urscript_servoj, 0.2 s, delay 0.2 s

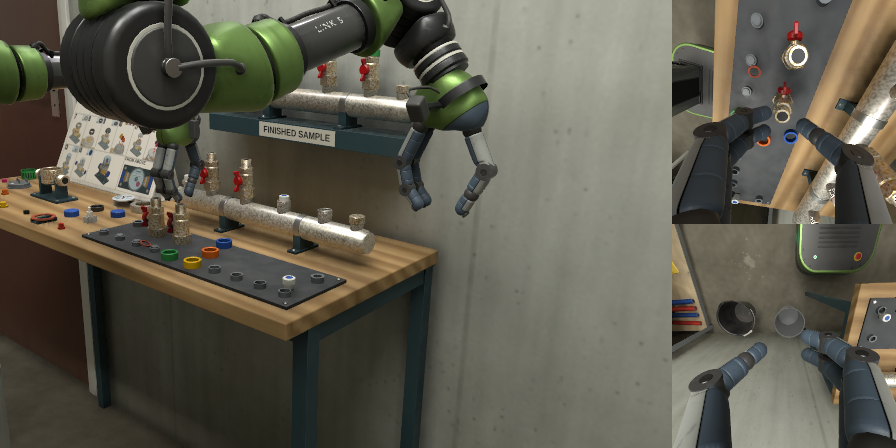R joints 9 -12 120 -39 -95 -111, 378 -334 195, 0 0 -100, -8 100 0, 37, tips 0 -28 146, 12 27 147, -12 27 147. L joints 0 -14 106 -9 -52 -166, 439 235 102, 0 0 -100, 98 19 0, 27, tips 0 22 145, 12 -22 146, -12 -22 146. Torso joints 790. Base. Camera -298 -688 375, 77 58 -28, 61 -79 3
servoj([0.1485, -0.2123, 2.0922, -0.6769, -1.6664, -1.9456]) # right
rq_move(180) # right
set_thumb([0.000, -0.028, 0.146]) # right
set_index([0.012, 0.027, 0.147]) # right
set_middle([-0.012, 0.027, 0.147]) # right
servoj([0.0032, -0.2478, 1.8467, -0.1547, -0.9111, -2.9011]) # left
rq_move(200) # left
set_thumb([0.000, 0.022, 0.145]) # left
set_index([0.012, -0.022, 0.146]) # left
set_middle([-0.012, -0.022, 0.146]) # left
set_torso([0.790])
set_base([0.000, 0.000, 0.0000])

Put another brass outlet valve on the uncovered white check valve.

set_index([0.012, 0.026, 0.147]) # right
set_middle([-0.012, 0.026, 0.147]) # right
servoj([0.0094, -0.2397, 1.7615, -0.1301, -0.8299, -2.9402]) # left
set_thumb([0.000, 0.023, 0.145]) # left
set_index([0.012, -0.021, 0.146]) # left
set_base([0.000, 0.000, 0.0001])
